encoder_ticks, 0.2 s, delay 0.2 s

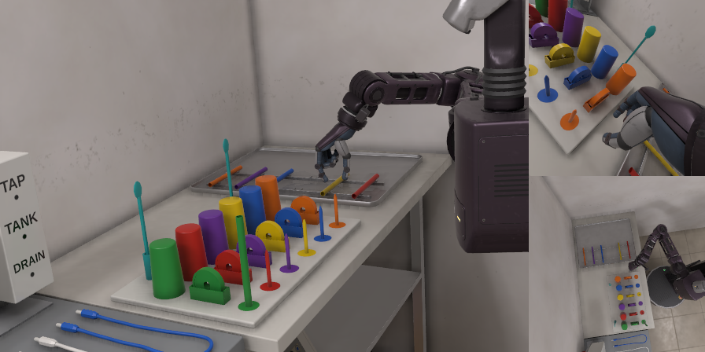R joints 87 101 -73 136 83 -73 46, 345 -323 102, -9 11 -99, 99 -11 -11, 18, tips 12 18 105, 13 61 105, 5 37 62, -8 34 56, -18 33 50. Torso joints 522. Base. Camera 245 1124 555, 17 -94 -29, -99 -15 -9
3033,3193,1216,3593,2989,1220,2571,18,12,18,105,13,61,105,5,37,62,-8,34,56,-18,33,50,522,0,0,2048

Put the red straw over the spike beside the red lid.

2949,3328,1179,3584,2824,1278,2501,18,13,18,105,13,60,105,5,37,62,-8,34,56,-18,33,49,523,0,0,2048
